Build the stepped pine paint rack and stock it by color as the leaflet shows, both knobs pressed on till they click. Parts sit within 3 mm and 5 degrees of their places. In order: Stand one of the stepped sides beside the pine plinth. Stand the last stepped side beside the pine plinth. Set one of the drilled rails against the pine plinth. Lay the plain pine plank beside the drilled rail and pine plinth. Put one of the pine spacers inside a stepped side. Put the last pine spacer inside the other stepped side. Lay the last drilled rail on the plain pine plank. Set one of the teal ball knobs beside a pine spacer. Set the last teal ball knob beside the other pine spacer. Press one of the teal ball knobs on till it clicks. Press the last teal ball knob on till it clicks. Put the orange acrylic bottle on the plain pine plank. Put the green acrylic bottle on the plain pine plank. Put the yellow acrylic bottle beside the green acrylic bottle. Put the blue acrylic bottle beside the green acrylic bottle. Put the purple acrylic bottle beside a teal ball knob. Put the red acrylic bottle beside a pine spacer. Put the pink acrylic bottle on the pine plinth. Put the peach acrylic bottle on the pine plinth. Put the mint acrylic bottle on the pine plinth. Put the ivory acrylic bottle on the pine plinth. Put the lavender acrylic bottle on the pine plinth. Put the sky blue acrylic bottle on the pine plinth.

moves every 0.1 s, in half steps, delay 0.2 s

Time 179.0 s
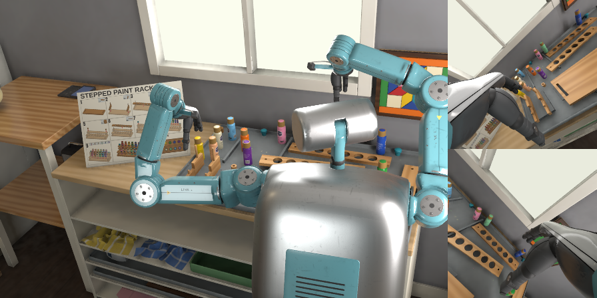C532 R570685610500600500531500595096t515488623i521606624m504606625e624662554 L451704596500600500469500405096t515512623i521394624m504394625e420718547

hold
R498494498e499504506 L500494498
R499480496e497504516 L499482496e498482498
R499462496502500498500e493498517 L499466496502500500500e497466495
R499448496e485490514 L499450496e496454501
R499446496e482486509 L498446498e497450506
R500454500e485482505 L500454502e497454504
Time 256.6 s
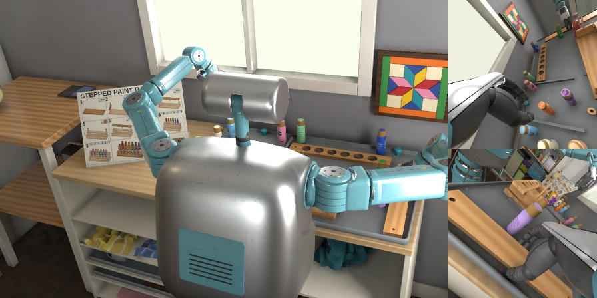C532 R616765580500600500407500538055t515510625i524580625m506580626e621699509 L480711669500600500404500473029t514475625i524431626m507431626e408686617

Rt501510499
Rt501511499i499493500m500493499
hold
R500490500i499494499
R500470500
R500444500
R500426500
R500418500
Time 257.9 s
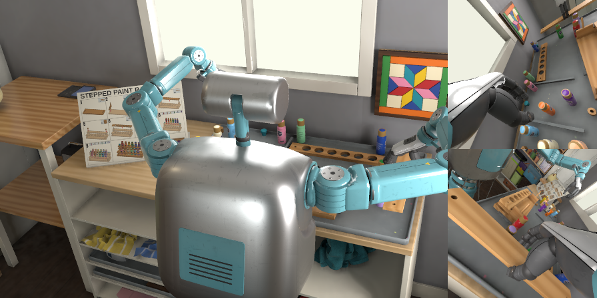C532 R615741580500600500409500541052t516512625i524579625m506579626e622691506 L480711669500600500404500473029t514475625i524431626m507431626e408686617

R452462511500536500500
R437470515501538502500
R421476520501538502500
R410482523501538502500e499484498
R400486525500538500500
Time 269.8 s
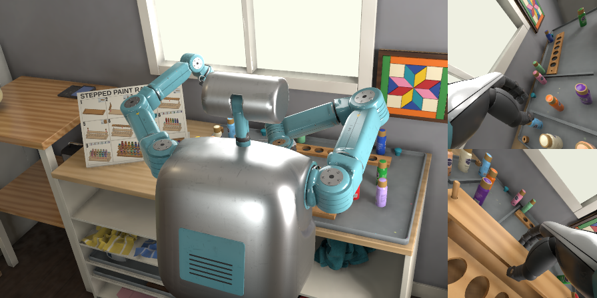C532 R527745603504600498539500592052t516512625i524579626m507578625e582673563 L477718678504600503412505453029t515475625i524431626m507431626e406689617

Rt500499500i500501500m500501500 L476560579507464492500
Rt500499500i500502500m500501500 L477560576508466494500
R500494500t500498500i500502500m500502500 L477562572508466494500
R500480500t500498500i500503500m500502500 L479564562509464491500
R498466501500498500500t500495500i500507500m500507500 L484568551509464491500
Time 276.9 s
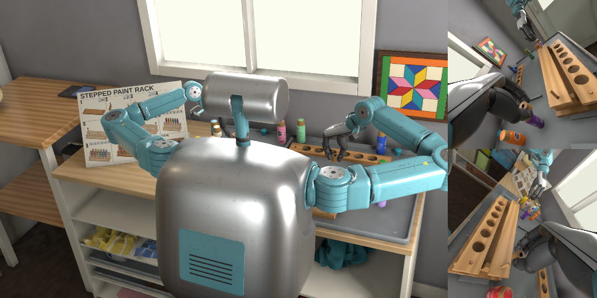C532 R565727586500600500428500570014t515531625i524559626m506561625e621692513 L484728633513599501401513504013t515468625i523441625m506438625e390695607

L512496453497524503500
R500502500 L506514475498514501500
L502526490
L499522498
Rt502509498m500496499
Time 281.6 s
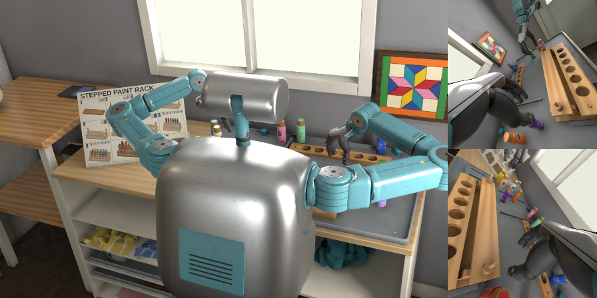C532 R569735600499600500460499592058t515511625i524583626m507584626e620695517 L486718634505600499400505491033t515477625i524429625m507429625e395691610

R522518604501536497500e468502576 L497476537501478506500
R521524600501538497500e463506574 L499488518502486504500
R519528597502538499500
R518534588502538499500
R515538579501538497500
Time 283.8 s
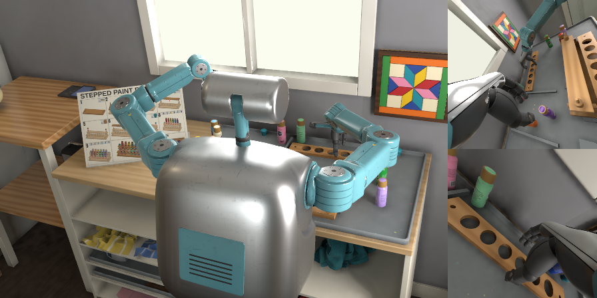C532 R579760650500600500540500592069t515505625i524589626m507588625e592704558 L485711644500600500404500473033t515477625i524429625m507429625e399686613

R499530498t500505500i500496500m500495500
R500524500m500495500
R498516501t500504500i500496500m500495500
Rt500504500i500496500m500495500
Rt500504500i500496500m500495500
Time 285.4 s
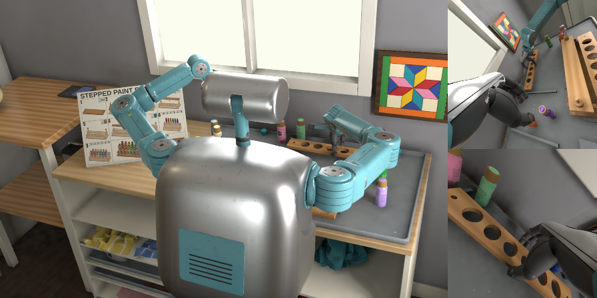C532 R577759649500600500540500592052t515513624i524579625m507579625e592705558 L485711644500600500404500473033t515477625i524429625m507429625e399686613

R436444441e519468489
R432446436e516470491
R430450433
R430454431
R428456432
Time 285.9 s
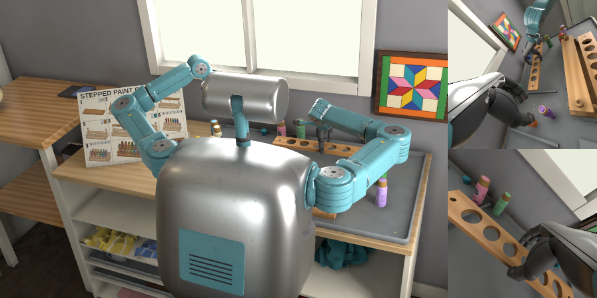C532 R561746634501600501540499592052t515512624i523579626m507579625e598698554 L485711644500600500404500473033t515477625i524429625m507429625e399687613

R426458432e491476509
R424458433e481472517
R424458433e475474522
R424462438e467478528
R428464442e462466528
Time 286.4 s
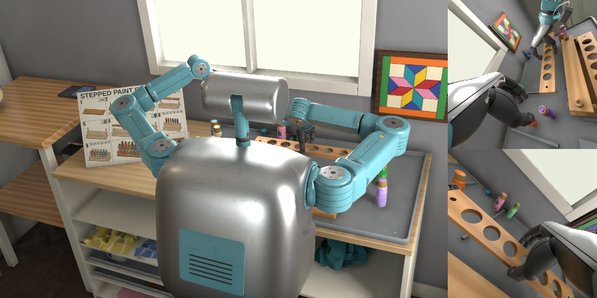C532 R543734616500600501540499591052t515512624i523579626m507579625e597692555 L485711644500600500404500473033t515477625i524429625m507429625e399686613

R439472453e463450521
R454486466e469448514
R473506479e481464506
R490520492e493490503
R497516499498500501500
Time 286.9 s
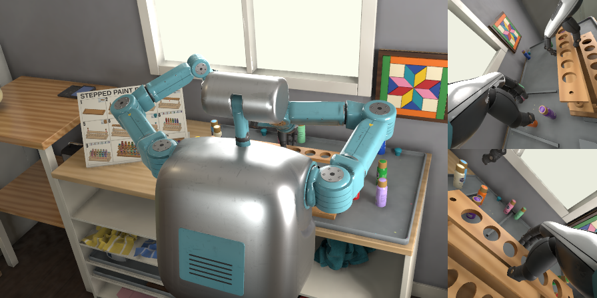C532 R527728603501600501540499592052t515512624i523579626m507579625e589682561 L485711644500600500404500473033t515477625i524429625m507429625e399686613

hold
hold
R500500500
hold
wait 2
R501504502
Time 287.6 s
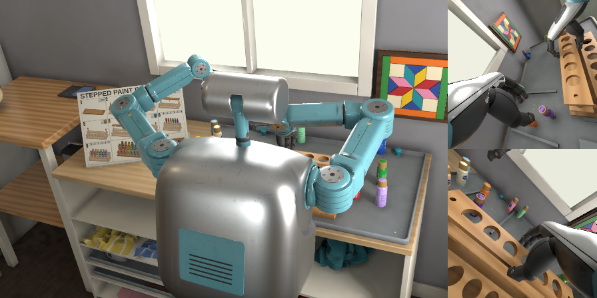C532 R527731603500600500540500591052t515512624i523579626m507579625e588681561 L485711644500600500404500473033t515477625i524429625m507429625e399686613

R503510501
R503514501501500502500
R501512502
R501506502
hold
hold
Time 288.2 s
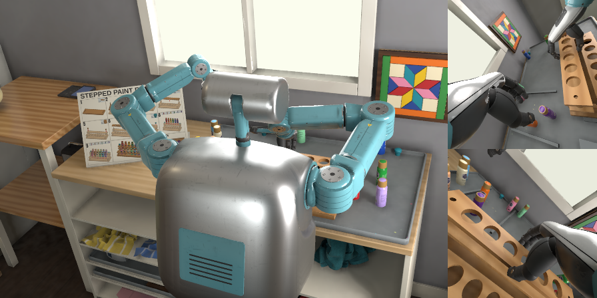C532 R527733603499600500540500591052t515512624i523579626m507579625e588683561 L485711644500600500404500473033t515477625i524429625m507429625e399686613

hold
hold
R500500500502500499500
hold
R499502498i500495499m499495499
hold
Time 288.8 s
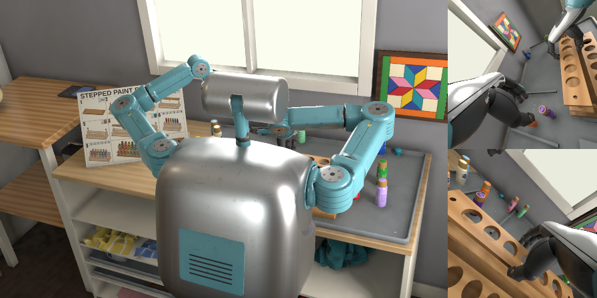C532 R527733603500600501540500591052t515512624i523579626m507579625e588683561 L485711644500600500404500473033t515477625i524429625m507429625e399686613

hold
R500502500
hold
R500502500
hold
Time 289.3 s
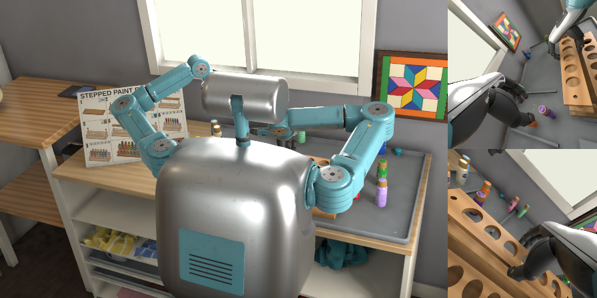C532 R527734603500600501540499591052t515512624i524579625m506579625e588684561 L485711644500600500404500473033t515477625i524429625m507429625e399686613

R501502502
hold
R500500500
R499500498
hold
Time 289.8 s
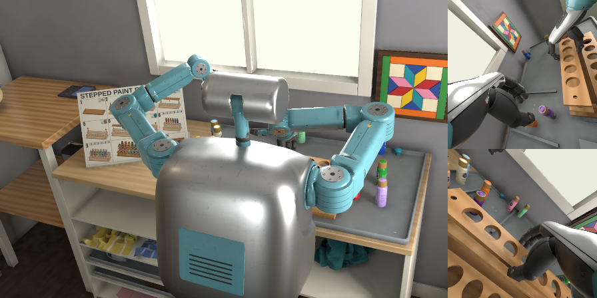C532 R527734603500600501540499591052t515512624i524579625m506579625e588684561 L485711644500600500404500473033t515477625i524429625m507429625e399686613

R499500498
R500500500
R500502500
R500504500
R500506500
R500508500
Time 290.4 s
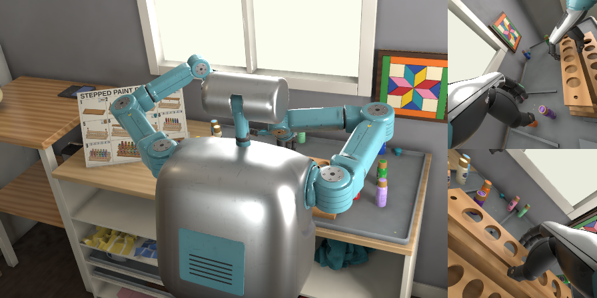C532 R527735603500600501540499591052t515512624i524579625m506579625e588684562 L485711644500600500404500473033t515477625i524429625m507429625e399686613

R500510500
R500510500
R500510500
R500510500
R500510500
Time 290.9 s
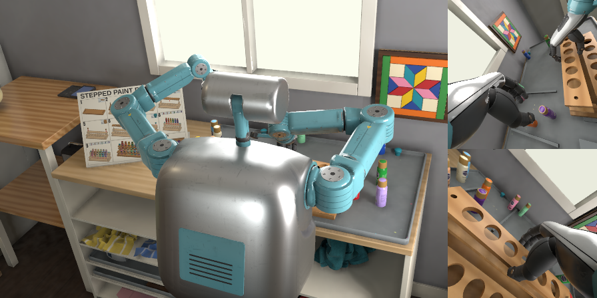C532 R527737603500600501540499591052t515512624i524579625m506579625e588685562 L485711644500600500404500473033t515477625i524429625m507429625e399686613

R500512500
R500510500
hold
hold
Rt500506500i500498500m500497500 L505508511502486499500
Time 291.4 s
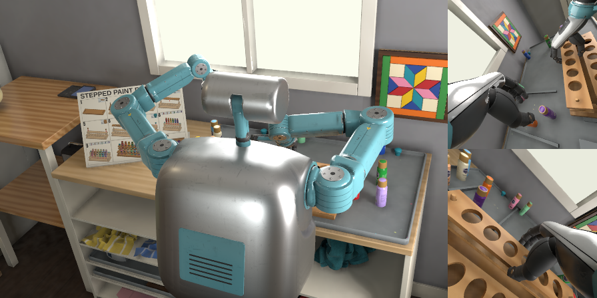C532 R527740603500600501540499591052t515512624i524579625m506579625e588687562 L485711644500600500404500473033t515477625i524429625m507429625e399686613

R500500500t501500500i500499500m500499500 L511520524501472497500
Rt500499500i500501500m500501500 L520534539503466497500
R500498500t500498500i500502500m500502500 L527544556504466498500e526506515
R503484501t500498500i500503500m500503500 L536552570504464498500e537506519
R508470503500502500500t500503500i500499500m500499500 L540554579503464497500
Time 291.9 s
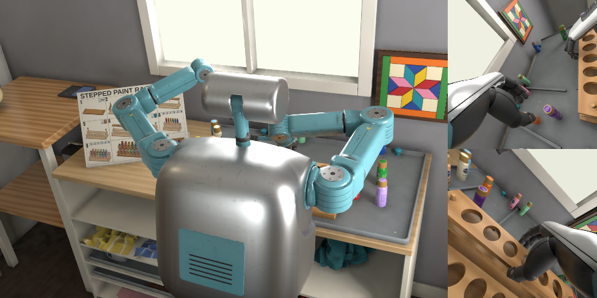C532 R527740603500600501540499591054t515511624i524580625m506580626e588687562 L488716651501600501411502455033t515477625i524429625m507429625e400688614

R526466508502506499500t501508500i500496500m500496499 L541554582505464496500
R547470516501510497500t501512499i500494500m500494499 L542552584505462498500
R572476525501514497500t500501500i500498500m500498500e539484469 L544550583505462498500
R592480529504516498500t500503500i500495500m500496500e547486459 L540548580505462498500
R602490527505516498500t499499500i500499500m500500501e551494453 L538548575505464498500
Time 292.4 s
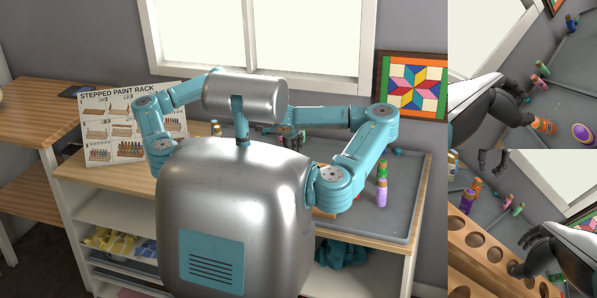C532 R534732606501600501545498589044t516518624i524577625m506577625e591684559 L498730672502600504431505428033t515477625i524429625m507429625e414691619

R605498525505514496500t500505500i500498500m500498500 L536544571507464497500
R606508522503512497500t500503500i500498500m500497500 L533544564507462497500
R606516521501512497500t500503500m500498500 L530544557505462498500e577514501
R605524519503510497500t500501500m500498500 L526542548505464498500
R603526520504508498500t500503500i500499500 L519542538505464498500
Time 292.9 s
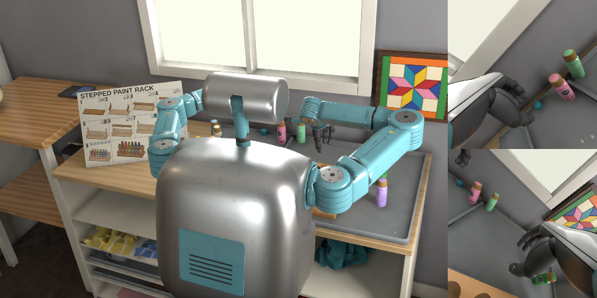C532 R561732613503600504556495583038t515521624i524574625m506574625e604683548 L507742691503600509458509409033t515477625i524429625m507429625e433696623

R603530520504508498500t499500500 L514544527505462498500
R602532522503508497500t500499500e523516463 L511546519505464498500
R599534526503506497500e516514473 L506544508504476498500
R597534531504506498500t500499500e513516479 L502536504502486499500
R597534535504506498500e505518491 L498522501
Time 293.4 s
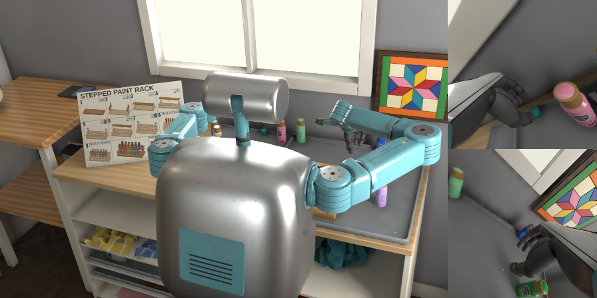C532 R589739619506600506562492578036t515521624i524572625m506573625e612689537 L512753699501599513489513401033t515477625i524429625m507429625e451701621

R595532541504504498500
R591530547503504497500
R588530555503506497500 L500502500
R584526561505506498500
R579524563505506498500
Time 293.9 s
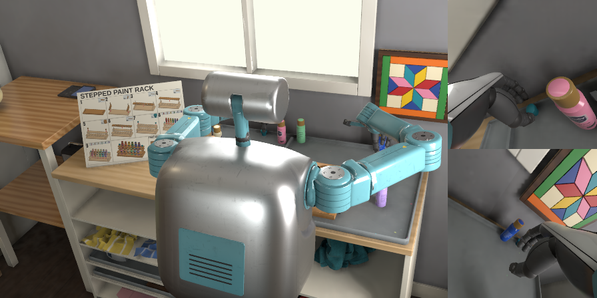C532 R614748629508599507566490575037t515521624i524572625m506573625e613693536 L511757699501599514493514401033t515477625i524429625m507429625e454703620

R563524557
R547522547504502498500
R526522530504502498500
R511524515
R501516508
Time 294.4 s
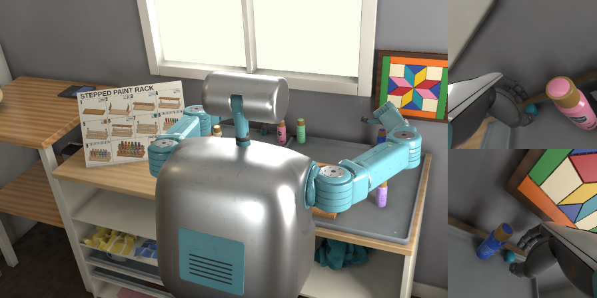C532 R632754643509599509568487572037t515521624i524572625m506573625e604699548 L511757699501599513493513401033t515477625i524429625m507429625e454703620

hold
hold
hold
hold
R500514500 L500514500
R500526500t500503500i500498500m500497500e496506506 L500526500t500496500i500502500m500503500
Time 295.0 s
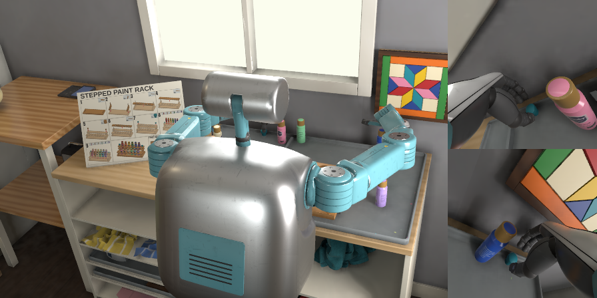C532 R632757645510599510568486572037t515521624i524572625m506573625e601701550 L511757699501599513493514401033t515477625i524429625m507429625e454703620

R499532503t500505500i500495500m500495500 L500532500t500493500i500505500m500505500
R501524502 L498526501m500505500
R497516499t500504500i500495500m500495500 L500514500t500494500i500505500m500505500
R500504500t500504500i500495500m500495500 Lt500495500i500505500m500505500
Rt500504500i500495500m501495500 Lt500500499i500505500m499500500
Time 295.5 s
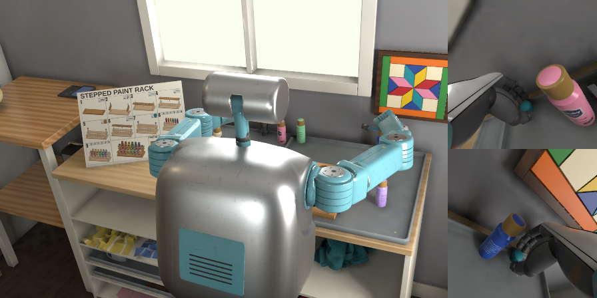C532 R632763645510599510569486572029t515525624i524568625m506569625e600703551 L511763699501599513493513401023t515472625i524433625m507433625e455706620

Rt500504500i500494500m501495500 L499506498t501497499i499501500m500501500
Rt500504500i500494500m500495500 Lt501492498i499501499m500503499
Rt500499500i500493500m499500500 Lt501488497i499503498m500505498
Rt500503499i499497499m500498499 Lt501488497i499505498m500506498
R497502499t500508498i499496498m500497498 L500502500
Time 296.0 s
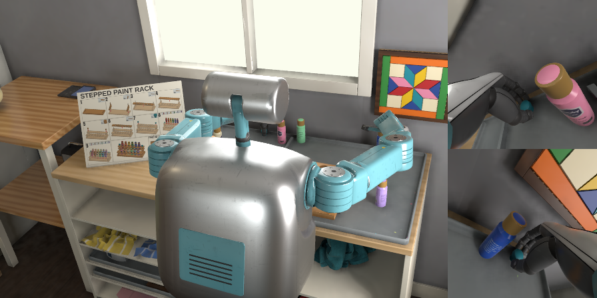C532 R632763645510599510569486571020t516528625i524564626m507563626e600704551 L511763699501599514493514401020t515470624i524436626m506434626e455706620

R497488499t501513497i499495498m500495498 L500484500
R497468497498496501500i499494498 L499464498498504501500
R487446486500486500500m500495498 L494442492500518500500
R475438469498476501500i499494498 L490434483498530501500e437462515
R464436459498468501500 L486438469498536501500
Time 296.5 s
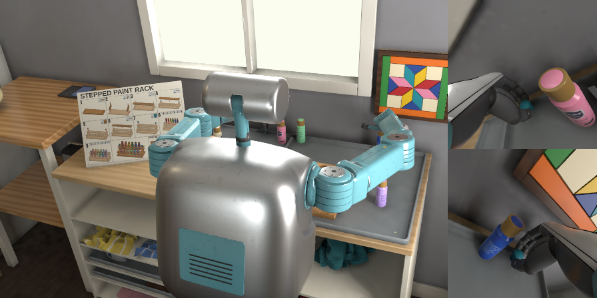C532 R632760645509599510568486572018t515529624i524563626m506562625e601702550 L511760699501599513492513401019t515469624i524436625m507435625e453705620

R455438454498462501500 L486446458498538501500
R447444449498460501500e540466434 L480454445496538502500
R442448445496460502500 L477460434496538502500
R436456441496462502500 L474464422496538502500
R430464437496462502500 L471470412496538502500
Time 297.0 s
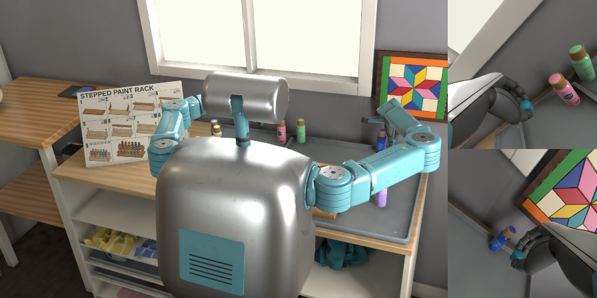C532 R622744634507599511544487589018t515529624i524563625m507562625e613693534 L508745690504599512462512408019t515469624i524436625m507435625e434697623

R422472434496460502500 L471474406496538502500e418486484
R419476431496460502500 L470478399496538502500e423486480
R415482428496460502500 L469478398496538502500e428488475
R413484427496460502500 L469478396496538502500t500490497e433490473
R412488430496462502500 L469480396496538502500e439492472
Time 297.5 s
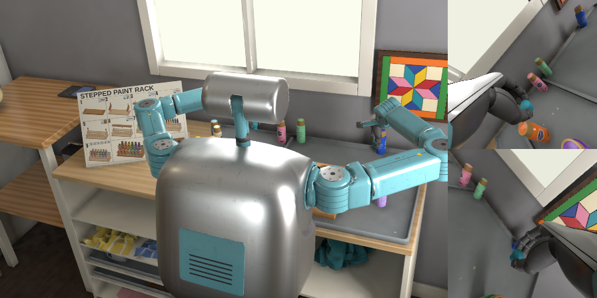C532 R603735617503599511511489599018t515529624i524563625m507562625e620690518 L501737666506599509433510426019t515469624i524436625m507435625e413694619

R415488433496462502500 L470482399496538502500e444492473
R420486435496460502500 L473480405496538502500
R426484437496460502500 L475480410496540502500
R433480444496460502500 L477476420496540502500
R443478451496462502500e501488487 L479474428496538502500
